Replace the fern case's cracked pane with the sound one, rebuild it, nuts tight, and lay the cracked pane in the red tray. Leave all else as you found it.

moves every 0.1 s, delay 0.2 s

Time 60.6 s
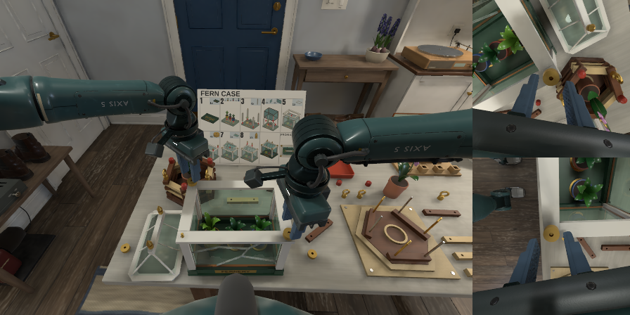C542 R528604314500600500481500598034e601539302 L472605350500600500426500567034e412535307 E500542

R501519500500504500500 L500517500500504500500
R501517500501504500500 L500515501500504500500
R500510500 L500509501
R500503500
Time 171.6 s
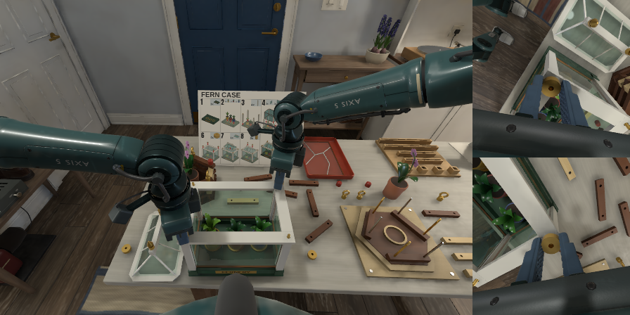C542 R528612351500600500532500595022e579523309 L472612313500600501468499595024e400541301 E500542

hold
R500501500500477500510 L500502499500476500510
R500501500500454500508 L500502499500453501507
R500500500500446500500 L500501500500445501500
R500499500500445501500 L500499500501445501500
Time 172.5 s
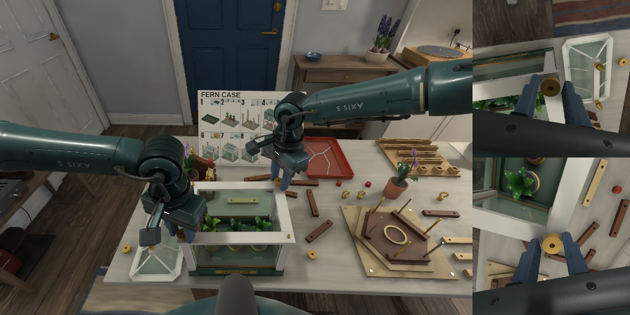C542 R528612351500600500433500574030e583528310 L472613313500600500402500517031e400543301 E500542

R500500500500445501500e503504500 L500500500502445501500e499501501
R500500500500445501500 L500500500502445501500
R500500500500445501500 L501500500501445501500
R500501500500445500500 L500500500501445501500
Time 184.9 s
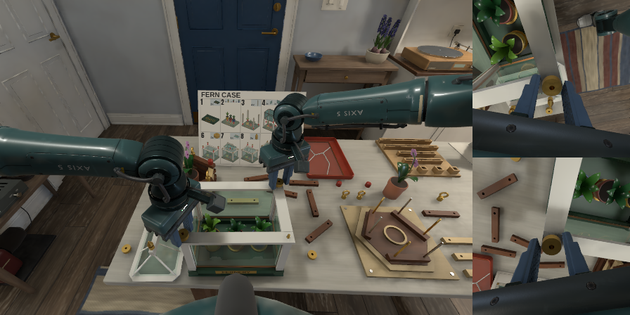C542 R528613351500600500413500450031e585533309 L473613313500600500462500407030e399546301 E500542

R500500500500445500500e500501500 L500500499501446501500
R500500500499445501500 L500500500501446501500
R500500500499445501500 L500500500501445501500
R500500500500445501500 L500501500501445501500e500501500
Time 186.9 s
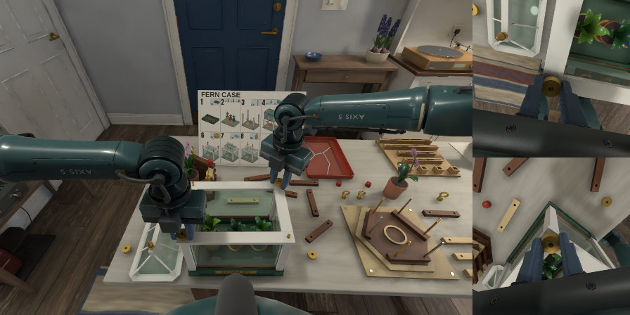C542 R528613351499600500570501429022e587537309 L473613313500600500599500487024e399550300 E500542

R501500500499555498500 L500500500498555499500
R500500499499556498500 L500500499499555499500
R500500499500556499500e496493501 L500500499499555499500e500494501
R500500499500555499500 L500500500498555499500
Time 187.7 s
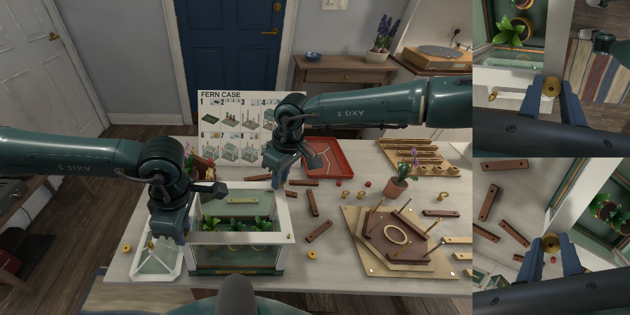C542 R528613351500600500416500446022e585533309 L473613313500600501467501406023e399545301 E500542

R501500499500555499500 L500500500499555500500
R501500500500555499500 L500500500499555500500
R500500500500555499500 L500500500498555499500e501495501
R500500500500555498500 L500500500498555499500
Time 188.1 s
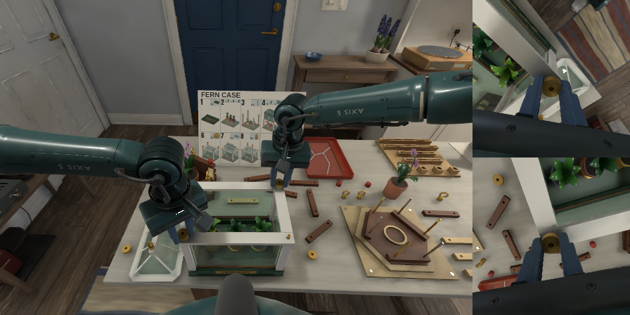C542 R528613351499600500401499516022e584531309 L473614313500600500413501452023e399545301 E500542

R500500500499555498500 L500500500499555499500
R500500499499555499500 L500500500499555499500
R501500499500555499500e494491500 L500500500499555499500e501495501
R501500499499555499500 L500500500499555499500
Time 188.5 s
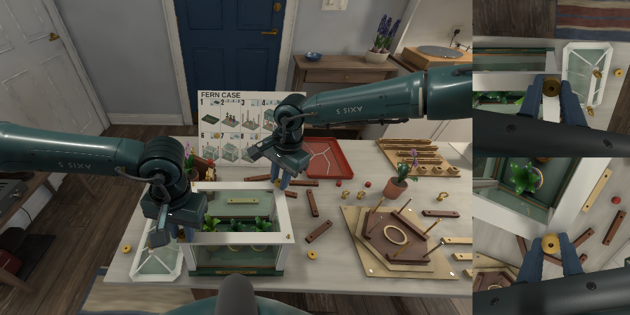C542 R528613351500600500445499584022e583529310 L473614313500600500405500532023e400543301 E500542

R500500499499551499500 L500500500499552499500
R500500500499532499500 L500500500499532500500
L500500500500511500500
R501500499499502500500
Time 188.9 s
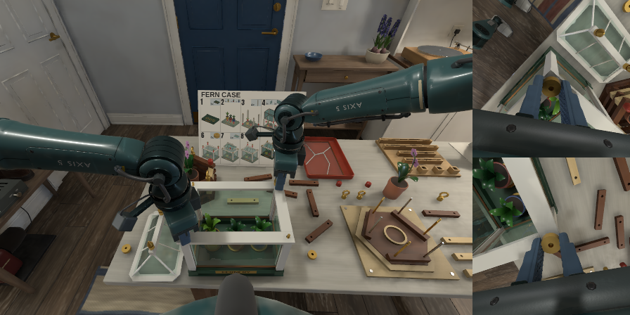C542 R528613351500600501523499597022e581525309 L473613313500600500459500591023e400542301 E500542

hold
R500500499500496500510 L500500500500496500510
R500500500500477500508 L500500500500477500507
R500500500499456500500 L500500499501456501500
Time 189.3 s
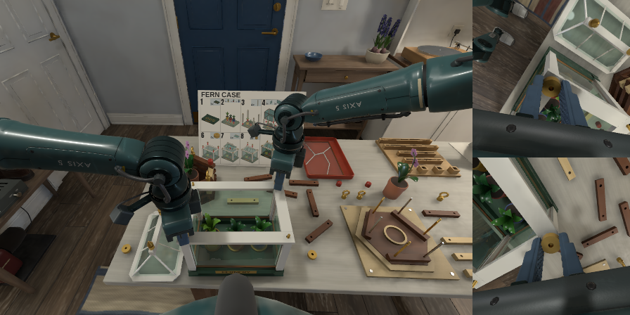C542 R528613351500600501532500595023e581525309 L473613313500600500467500594023e400542301 E500542

R500500500499447500500 L500500500501447501500e501500500
R500500501500445500500 L500500500501446501500
R500500500500445501500 L500500500501445501500
R500500500500445501500 L500500500501445501500
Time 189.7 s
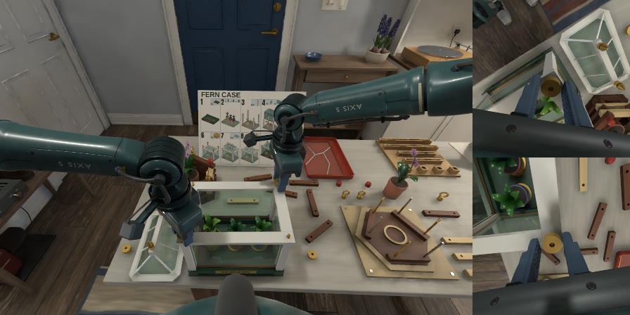C542 R528613351500600500479500598030e582527310 L473613313500600500423500564030e400542301 E500542

R500500500500445501500e502504500 L500500500501445501500
R500500500500445500500 L500500500501445501500
R499500500500445500500 L500500500502445501500
R500500500500445501500 L500500500502445501500e498502499
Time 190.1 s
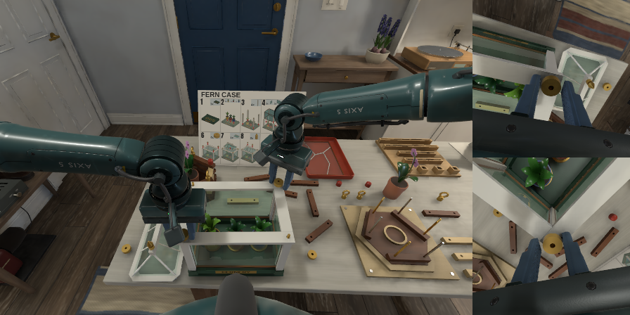C542 R528613351500600500409500540030e584530310 L472613313500600499403500476030e399544301 E500542

R500500500500445501500 L500500500501445501500
R500500500500446501500 L500500500501445501500
R500501500500446501500 L500501500501445501500e500502500
R500500500500445501500 L500500500501445501500
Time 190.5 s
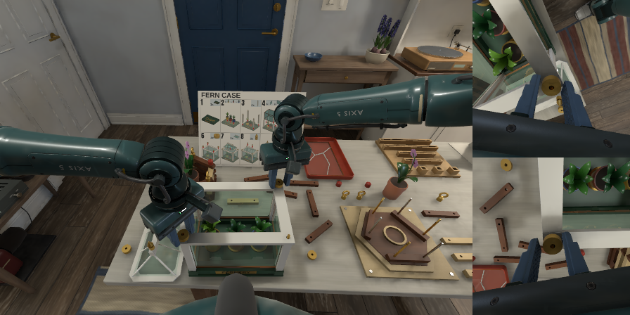C542 R528614351500600500405500469030e585533310 L473614313500600500444500417030e399546301 E500542

R500500500500445500500 L500500500501446501500
R500500500500445500500 L500500500502446501500
R500500500500445501500e500500500 L500500500502445501500
R500500500500445501500 L500500500501445501500e501503500
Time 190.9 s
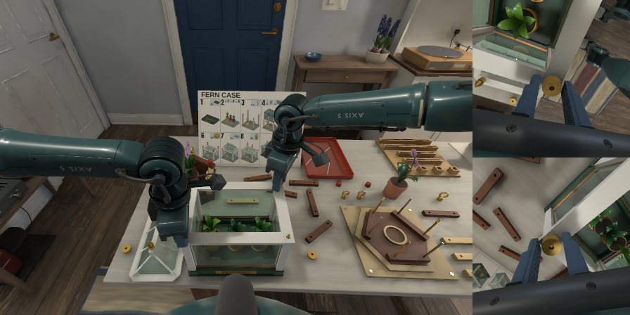C542 R528613351500600500468500405030e586536310 L472614313500600500533500406030e399548301 E500542

R500500500500445500500 L500500500501445501500
R500500500500445500500 L500500500501445501500
R500500500499445501500 L500500499501445501500
R500500500499445501500 L500500500501445501500e501502500
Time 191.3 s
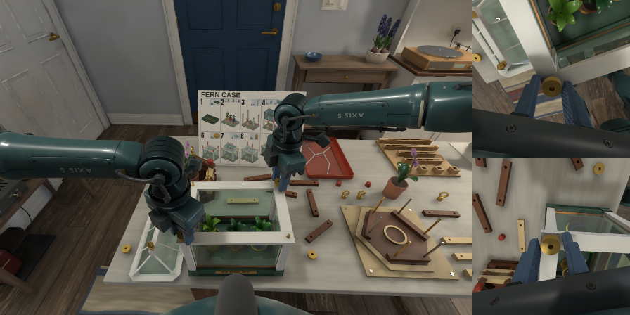C542 R528613351500600500539500408030e586536309 L472613313500600500588500452030e399549300 E500542

R500500500500445500500 L500500500501445501500
R500500500500445501500 L500500500501445501500
R500500500500445501500 L500500499501445501500
R500500501500446500500 L500500500501446501500
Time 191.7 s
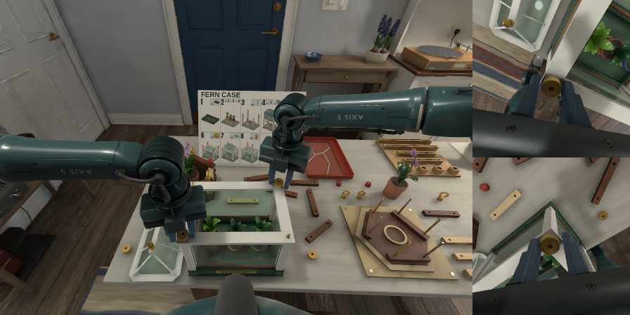C542 R528613351500600500595500468030e587538309 L472613313500600500595500533030e398550300 E500542

R500500500500445500500e499500500 L500501500501446502500e500503500
R500500500500453501492 L500501500501452501492
R500500500500491500500 L501500500500491500500
R500500500500532499492 L500500500499533500500
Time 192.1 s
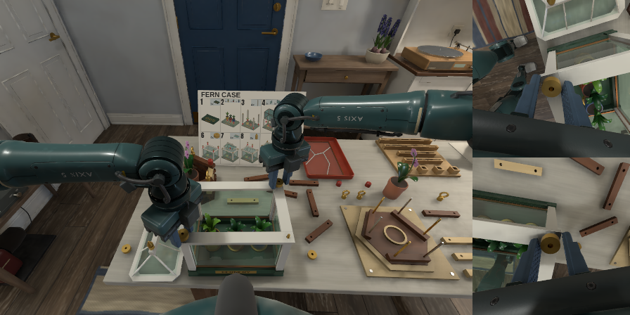C542 R528613351500600500588500548030e587539309 L472613313500600500540500592030e398553300 E500542

R500500500500552499500 L500500500499552499492
R500500500500555500492e499495500 L500500500499555499500e500493501
R500500500500555500500 L500500500499555499492
R500500500500555499500 L500500500498555499500
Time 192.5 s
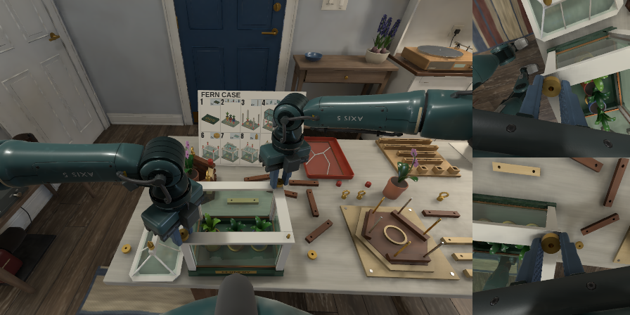C542 R528613351500600500597500524024e587539309 L473613313500600500562500578023e399552300 E500542

R500500500500555499500 L500500500498555499500
R501500500500555499500 L500500499498555499500e500493501
R501500500500555499500 L500500499499555499500
R501500500500555499500e497495501 L500500500499555499500
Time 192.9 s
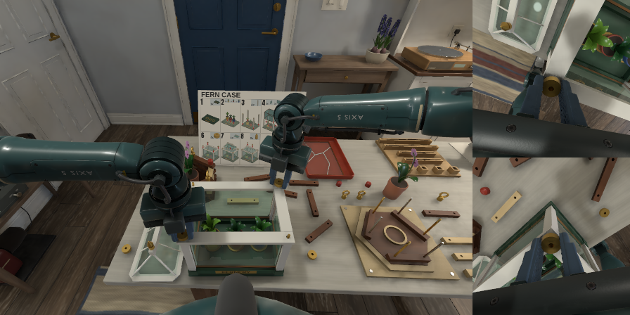C542 R528613351499600500577500436024e587537309 L473614313500600500600500496022e399549300 E500542

R500500499500555499500 L500500500498555499500
R500500499500555499500 L500500500498555499500
R500500500500555499500 L500500500499555499500
R500500500499555499500e496494501 L501500500498555499500e502494502
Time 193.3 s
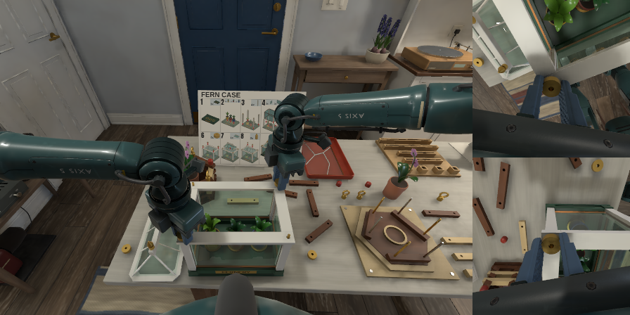C542 R528613351500600500504500400023e586536309 L472614313500600500564500423022e399548300 E500542

R500500500500555499500 L501500500498555499500
R500500499500555499500 L500500499498555499500
R500500499500555499500 L500499499498555499500
R501500499500555499500 L500499500498555499500e500496500
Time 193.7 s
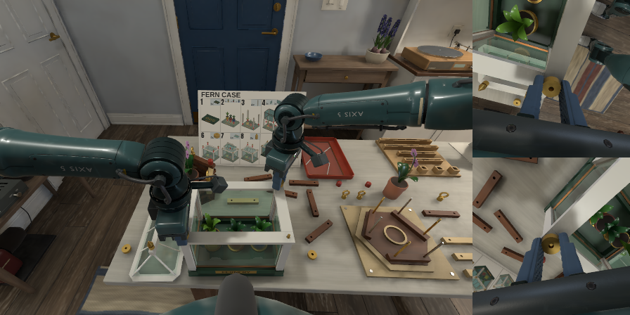C542 R528613351500600500429500430023e585533309 L473614313500600501486501401022e399546301 E500542

R501500500499555499500 L500499500497555499500
R501500500499555499500 L500499500498555499500
R501500500500555499500e496492500 L500500500498555499500e502494501
R501500500500556499500 L500500500499556500500
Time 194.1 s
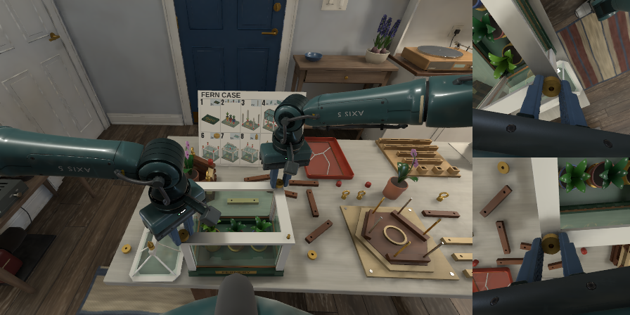C542 R528614351499600500400499495023e585533310 L473614313500600501424501435022e399545301 E500542

R501500500500556498500 L500499500499557500500
R501500500500552499500 L500499500499553500500
R501500499500533499500 L500500500499534500500
R501500499499513499500
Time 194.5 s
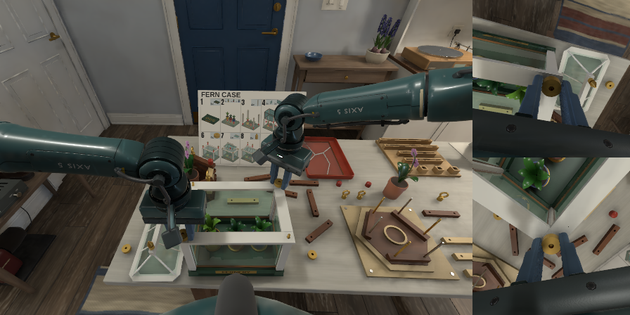C542 R528613351500600500436500577023e583529309 L473614313500600500402500521024e400543301 E500542

L499500500500502500500
hold
R501500499500504500500 L499500500500502500500
R501500499500516500500 L499500500500515500500
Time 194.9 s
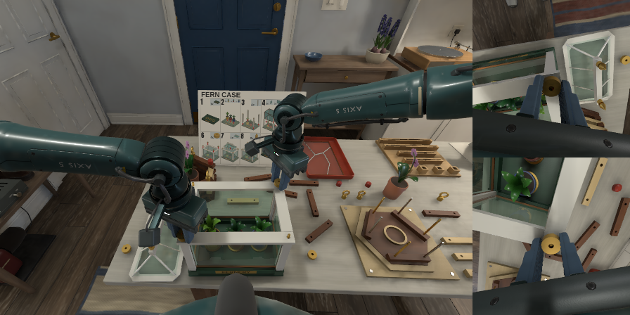C542 R528613351500600500452500587023e583529310 L473614313500600500409500541023e400543301 E500542

R501500499499527500500 L499500500500526500500
R500500499499521499500 L499500500500521500500
R500500499500509499500
L499500500500503500500
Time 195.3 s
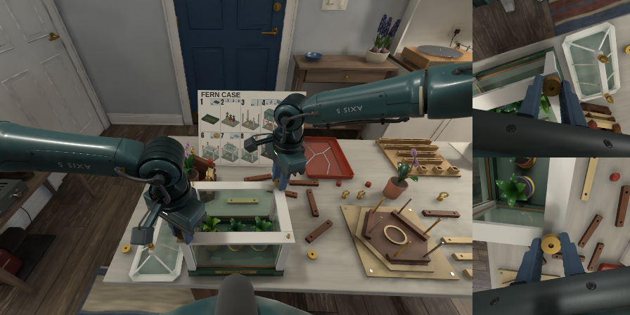C542 R528613351499600500475500597024e582528310 L473614313500600500420500560024e400543301 E500542

hold
R500500499499500500510 L499500500500502500510
R500500499499500500509
R500500500 L500500500
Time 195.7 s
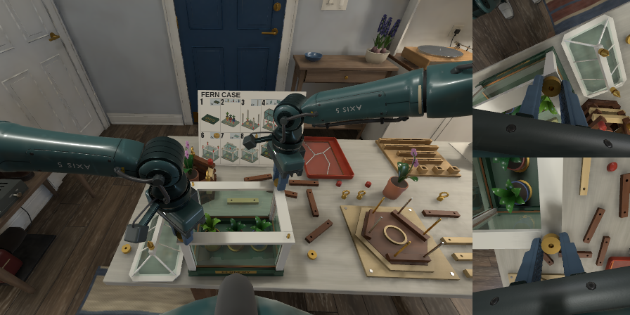C542 R528613351500600501479499598024e582528310 L473614313500600500422500563023e400543301 E500542

hold
R500499500500500500507 L501498500500500500507
R500490500500499500500e500492498 L500489500500498500500
R502482499500496500500e503487496 L498481501500494500500e498487498
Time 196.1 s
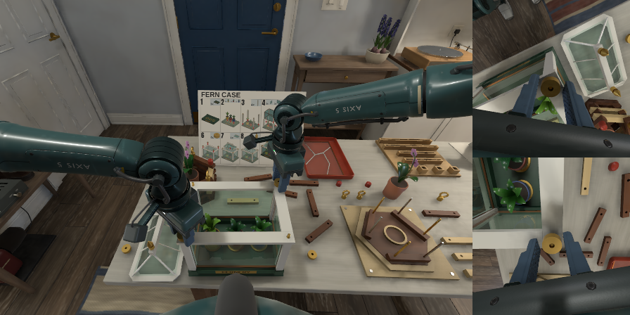C542 R528613351500600500479500598033e582528310 L472614313500600500423500564033e400543301 E500542

R510484490500488500500 L485484505500480501500
R519491480500480500500 L470494509500465501500
R525501474500476501500 L460506512500459500500
R528509471500474501500 L454515513500459501500
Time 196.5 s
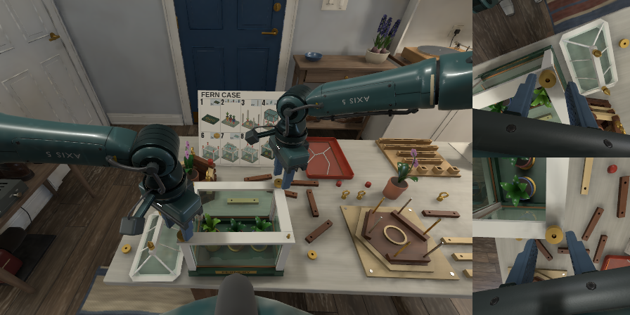C542 R531608348500600500466500594040e588523306 L468608314500600500411500546040e394539297 E500542

R530517470500473500500 L452519514500460501500
R529522472500473500500e531516483 L453519514501460501500
R525529474499473500500e528522485 L454521514501460501500e481506476
R522534477499472500500e522527488 L455525513501458501500e485506480
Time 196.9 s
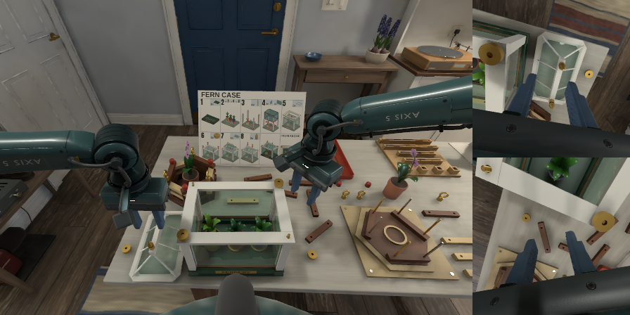C542 R542611337500600501436499577040e599524301 L451613320501600499400500493040e384542288 E500542

R517539483500471500500e515529492 L459531512501456502500
R512542487500472500500e510531495 L464537510500454502500
R508544491500474500500e504531499 L472542508501453501500
R505543495500477500500 L479546506501455501500
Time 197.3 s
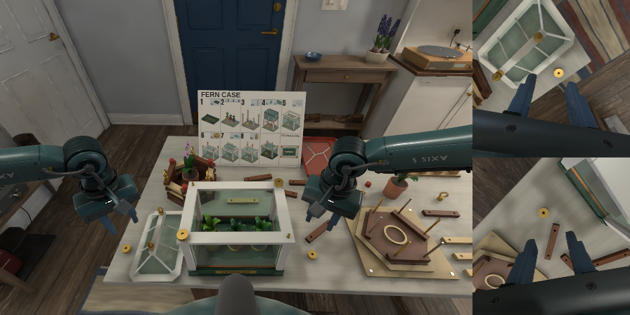C542 R552626328500600500410500544040e609536295 L431624326500600500425500434040e378546279 E500542

R502539498500480500500 L487543503501461501500
R500532500500484501500e493521504 L494536502501469501500
R500521500500490501500e497519500 L498525500501481501500
R500511500501496500500e500513498 L500514500501492501500
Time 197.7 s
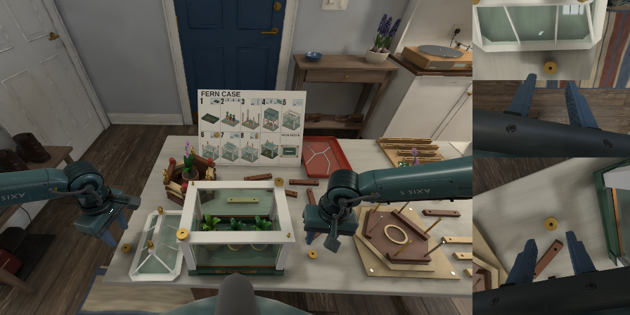C542 R554646325500600500400500506040e608549296 L421644329501600500488500401040e379554279 E500542

R500505500501499500500 L500506500
R500501500 L500501500
L500500500500500500500
hold
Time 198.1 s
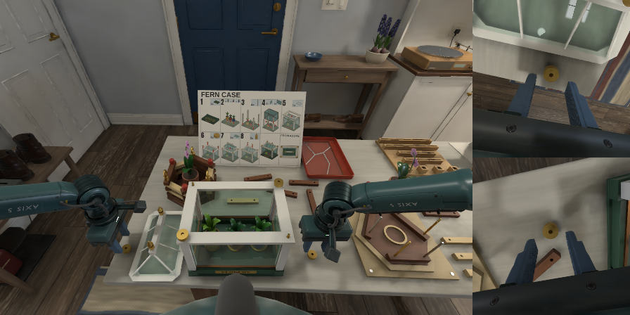C542 R554651325500600500400500499040e608553296 L421650329500600500500500400040e380556280 E500542

R500501500
R500506499 L500506500
R500512499500500500494 L500512500500500500494
R500517499 L500517500
R500519499 L499519500
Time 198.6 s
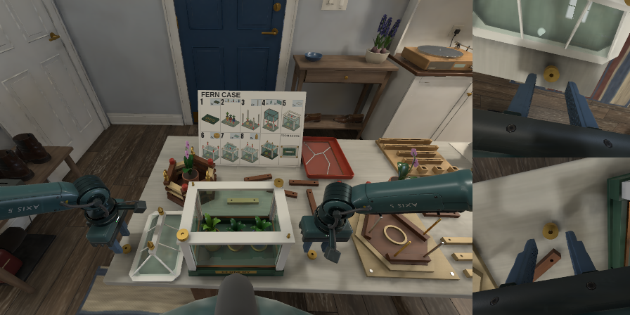C542 R554653325500600500400500500040e607555296 L421652329500600500500500400040e380557281 E500542

R500516499 L499516500
R500512500 L500512500
R500506500 L500506500
hold
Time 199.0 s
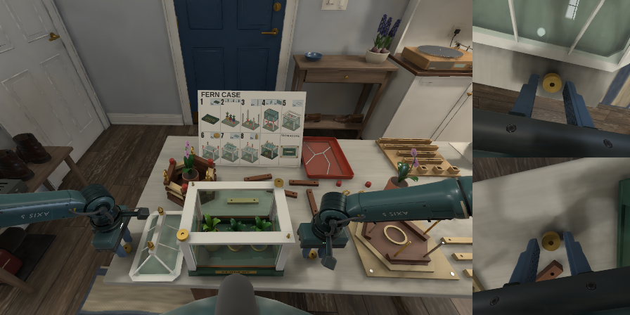C542 R554659325500600500400500499034e606558296 L421659329500600500501500400034e382560282 E500542

hold
R500500500500500500492 L500500499500500500492
hold
R500500500500500500492
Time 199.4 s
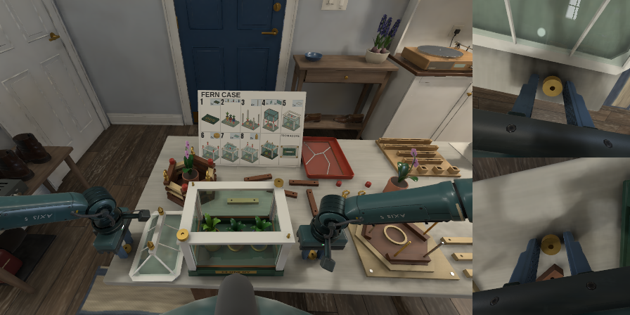C542 R554661325500600500400500499034e605559297 L421660329500600500500500400034e383561282 E500542

R500500500500500500492 L500500500500500500492
hold
hold
R500500500500500500492
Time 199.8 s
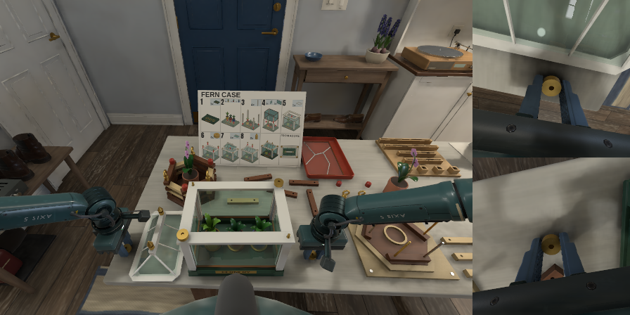C542 R554661325500600500400500500024e605559297 L421661329500600500501500400023e383561282 E500542

L500500500500500500492
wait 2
R500489500500497500500 L501492500500498500500
R500477500500491500500 L501482501500494500500
R500464501500475500500e507475499 L502474502500483500500
R500454501499459500500e508469498 L504470502501472500500
R500449501499450500500e511467494 L508468503501464501500
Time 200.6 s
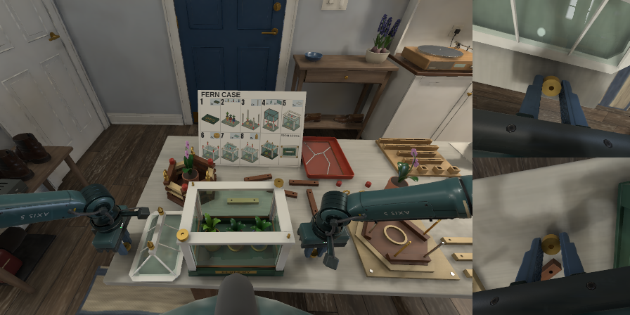C542 R554656325500600501400500493024e607556296 L421657329500600500505500400023e381559281 E500542

R500448500499448501500e510468492 L511468505500460501500e498493499
R500448500500448501500e509470491 L515469507500459501500e502489506
R500449501500447500500e508473490 L518472508500458501500
R500449501499447500500e508476489 L522473510500458501500
